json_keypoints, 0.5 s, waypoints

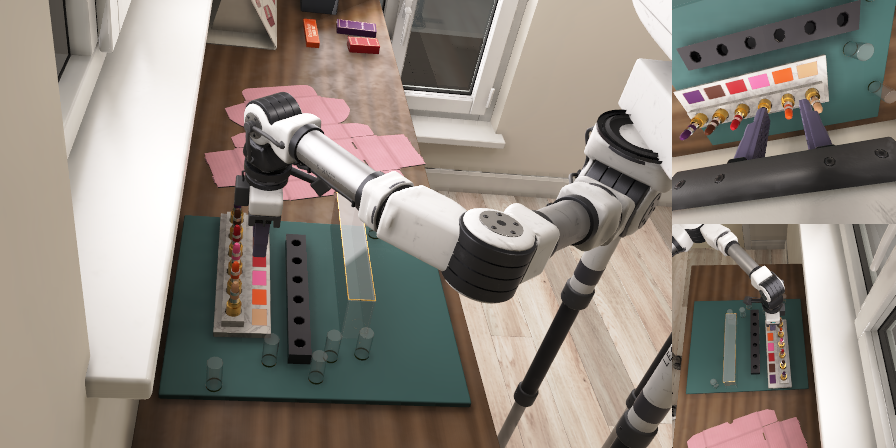R 763 -33 954, 2 0 -100, -1 100 0, 36. Base. Camera 803 848 1723, -14 -76 -63, -99 7 13
{"arm": {"points": [761.0, -33.4, 1074.0, 763.3, -61.2, 954.0, 762.6, -5.3, 954.1]}, "base": [0.0, 0.0, 0.000]}

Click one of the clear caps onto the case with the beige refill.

{"arm": {"points": [737.5, 83.9, 1035.8, 739.4, 56.6, 915.7, 738.7, 112.5, 916.0]}}
